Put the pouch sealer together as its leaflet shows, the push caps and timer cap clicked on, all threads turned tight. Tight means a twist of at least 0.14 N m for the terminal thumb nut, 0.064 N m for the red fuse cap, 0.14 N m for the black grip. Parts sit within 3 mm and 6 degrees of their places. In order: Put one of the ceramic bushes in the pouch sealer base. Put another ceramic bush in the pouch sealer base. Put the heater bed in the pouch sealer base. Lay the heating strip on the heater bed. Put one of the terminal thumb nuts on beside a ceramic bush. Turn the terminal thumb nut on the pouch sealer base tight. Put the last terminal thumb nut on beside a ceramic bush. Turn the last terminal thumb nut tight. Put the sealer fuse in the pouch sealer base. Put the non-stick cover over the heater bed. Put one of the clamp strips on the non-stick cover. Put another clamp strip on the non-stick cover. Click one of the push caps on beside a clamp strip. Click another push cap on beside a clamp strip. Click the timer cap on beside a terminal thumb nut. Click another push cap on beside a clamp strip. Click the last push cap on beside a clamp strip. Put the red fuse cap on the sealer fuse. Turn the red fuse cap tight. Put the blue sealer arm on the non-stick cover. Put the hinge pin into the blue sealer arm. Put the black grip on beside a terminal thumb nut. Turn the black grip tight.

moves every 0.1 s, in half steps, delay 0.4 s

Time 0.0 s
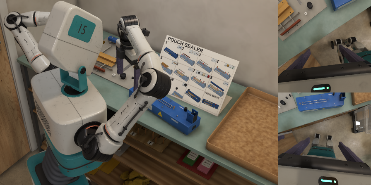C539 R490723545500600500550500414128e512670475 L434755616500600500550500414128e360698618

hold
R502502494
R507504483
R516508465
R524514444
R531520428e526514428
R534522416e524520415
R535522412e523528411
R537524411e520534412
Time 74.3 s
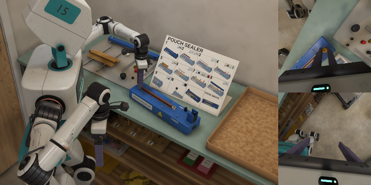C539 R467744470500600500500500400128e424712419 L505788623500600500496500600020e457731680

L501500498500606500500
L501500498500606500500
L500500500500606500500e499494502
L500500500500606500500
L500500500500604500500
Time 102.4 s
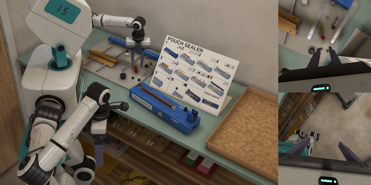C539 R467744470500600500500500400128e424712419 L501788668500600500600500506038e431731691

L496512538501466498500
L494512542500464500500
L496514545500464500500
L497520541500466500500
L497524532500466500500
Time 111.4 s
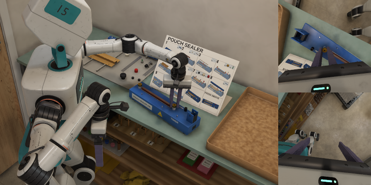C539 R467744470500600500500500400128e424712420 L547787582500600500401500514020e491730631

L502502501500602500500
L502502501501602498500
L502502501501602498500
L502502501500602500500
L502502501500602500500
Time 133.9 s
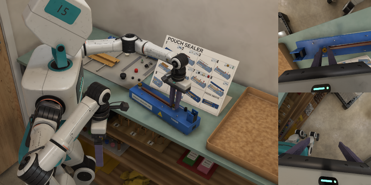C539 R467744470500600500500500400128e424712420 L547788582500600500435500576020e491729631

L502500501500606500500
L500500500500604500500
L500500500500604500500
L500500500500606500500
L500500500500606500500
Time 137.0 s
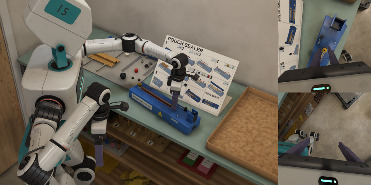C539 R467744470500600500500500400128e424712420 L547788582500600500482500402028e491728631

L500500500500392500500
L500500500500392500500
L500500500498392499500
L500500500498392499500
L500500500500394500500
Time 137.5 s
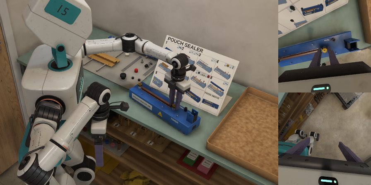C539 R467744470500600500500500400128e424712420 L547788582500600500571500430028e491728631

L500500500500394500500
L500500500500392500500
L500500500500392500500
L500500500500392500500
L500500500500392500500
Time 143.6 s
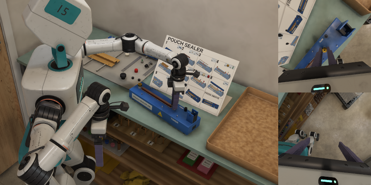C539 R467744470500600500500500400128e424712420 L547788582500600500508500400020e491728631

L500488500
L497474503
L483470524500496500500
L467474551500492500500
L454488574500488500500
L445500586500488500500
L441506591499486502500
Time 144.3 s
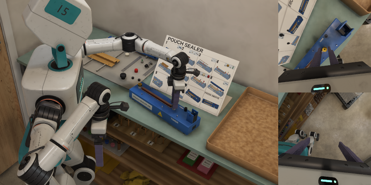C539 R468744470500600500500500400128e424712420 L547785582500600500508500400028e491727631

L444504596499486502500
L448502597499486502500
L452500599499486502500
L455500602501484502500
L457502602501484502500
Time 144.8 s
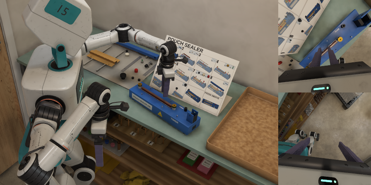C539 R467744470500600500500500400128e424712420 L534783602501600500518500402028e482727655

L461504601499486502500
L465506602499486502500
L471508604501486502500
L475510605502486501500
L476510608502484501500
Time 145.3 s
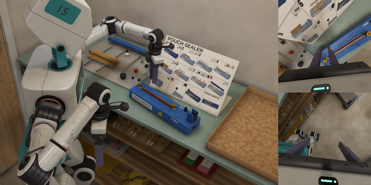C539 R467744470500600500500500400128e424712420 L521783630501600500532500405028e463729676

L480510609500484500500
L484510608500486500500
L487512606502486501500
L491510607502486501500
L494510609502486501500
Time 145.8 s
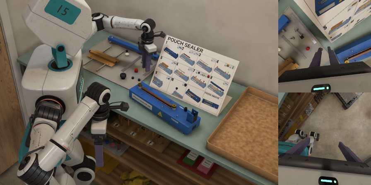C539 R467744470500600500500500400128e424712420 L513785659500600500545500411028e444731687

L497514605502488501500
L499518593502488501500
L500526560502492499500
L501534527502496499500
L499528510
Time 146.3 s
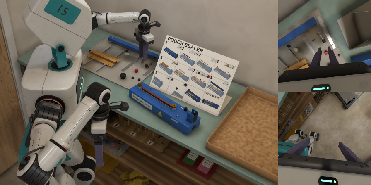C539 R467744470500600500500500400128e424712420 L510788688500600499557500418028e435731690

L501514502
hold
L501502498
hold
hold
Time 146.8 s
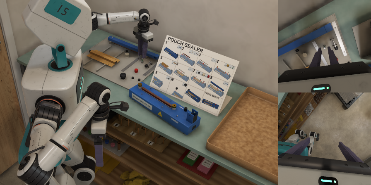C539 R467744470500600500500500400128e424712420 L509795703500600500562500421028e436732690

L500508500e501494502
L501518498
L502522499
L502522499
L502516501
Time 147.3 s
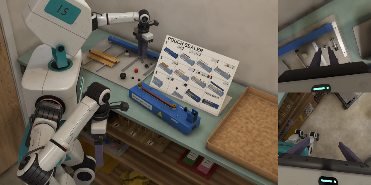C539 R467744470500600500500500400128e424712420 L509796703500600500562500421028e435733690

L500512500
hold
hold
hold
L500500500500498500472
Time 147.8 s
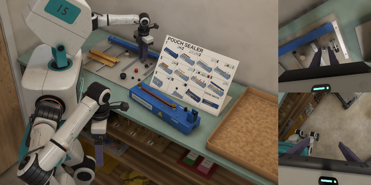C539 R467744470500600500500500400128e424712419 L510801703500600500562500421028e436733690

hold
L500500500500500500500
hold
hold
hold
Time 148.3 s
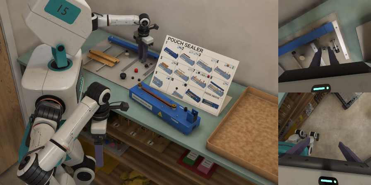C539 R467744470500600500500500400128e424712419 L510802702500600500562500422028e436733690

hold
hold
L500488500
L501472498
L500448494
L501432482
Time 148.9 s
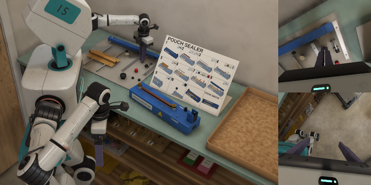C539 R467744470500600500500500400128e424712419 L510802703500600500562500422005e436733690

L501442452
L501460421
L504474404
L508478398
L512478399
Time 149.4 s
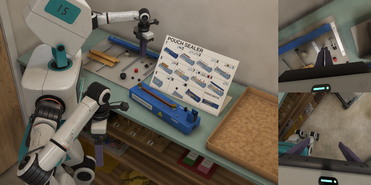C539 R467744470500600500500500400128e424712419 L510791701500600500562500422005e436731690

Re500502500 L516478399e537490487
L520476400e544488483
L523476403e547490480
L527480404
L531482403
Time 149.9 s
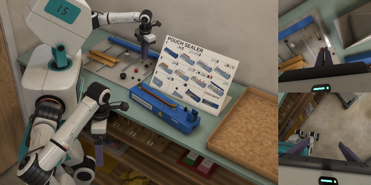C539 R467744470500600500500500400128e424712419 L512783676500600501562501422005e439730689

L537482404
L541482406
L544484409
L548484412
L546486419
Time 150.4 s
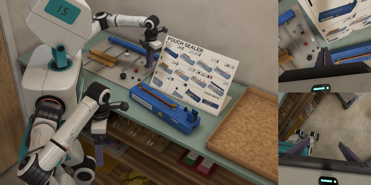C539 R467744470500600500500500400128e424712420 L518777648500600501562501422005e454727682

L542488431
L531492450
L519494470
L508498488
L503500497
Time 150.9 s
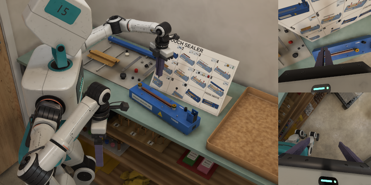C539 R468744470500600500500500400128e424712420 L531772624499600501562501422005e473724666

L500500500
hold
B500500499
B500500489
B500500471
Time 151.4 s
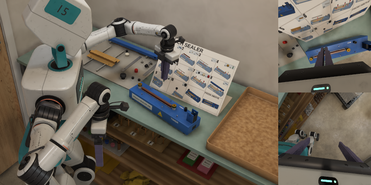C539 R467744470500600500500500400128e424712420 L535771616500600500562500422005e478723660

R499500498 L501500496 B499500455
B499500448
B500500452
B500500465
B500500484
R501500502 L499500504498500499500
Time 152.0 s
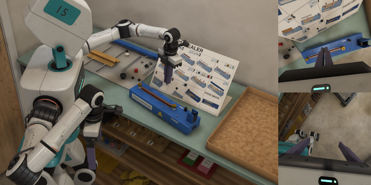C539 R460744465500600500492500400128e413712418 L540771605500600500556500417005e486723654

hold
hold
hold
hold
hold
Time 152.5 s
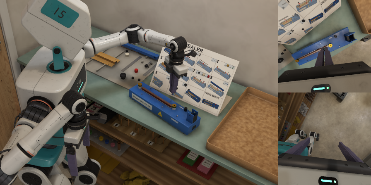C539 R450744459500600500481500402128e398712418 L544771590500600500546500411005e496723644

hold
L510500494500496500500
L523502486500490500500
L543504473500482500500
L559504460500474500500
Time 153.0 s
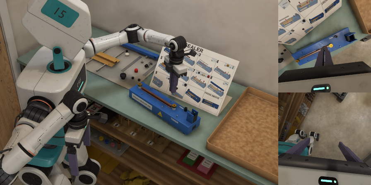C539 R451744459500600500482500402128e398712418 L544771591500600500547500412005e495723645

L564508458501470498500
L558516462501470496500
L538524477501478496500
L517528490501486498500
L507522498
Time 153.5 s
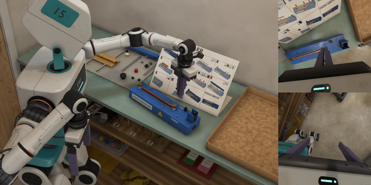C539 R451744459500600500482500402128e398712418 L555772584499600500560500420005e499722634

L502516501
L500510500
L500508500
L500506500
hold
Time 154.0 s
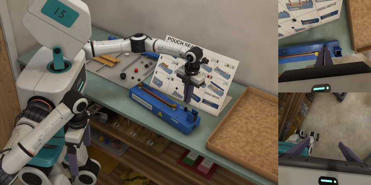C539 R451744459500600500482500402128e398712418 L562778580500600500571500430005e502724623

hold
hold
L500504500
L500510500
L500512500
L500512500
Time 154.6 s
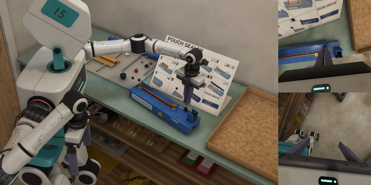C539 R451744459500600500482500402128e398712418 L561779580500600500571500430005e502725624

L500514500
L500518500
L500518500
L500518500
L500518500
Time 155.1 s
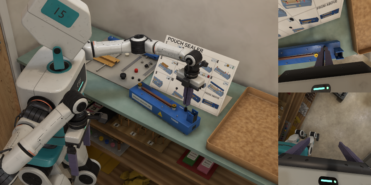C539 R451744459500600500482500402128e398712418 L561782580500600500571500430005e502726624

L500516500
L499510502
hold
hold
L500502500500500500533
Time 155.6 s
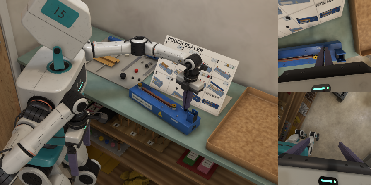C539 R451744459500600500482500402128e398712418 L561787580500600500571500430005e502728625

hold
hold
hold
hold
hold
hold
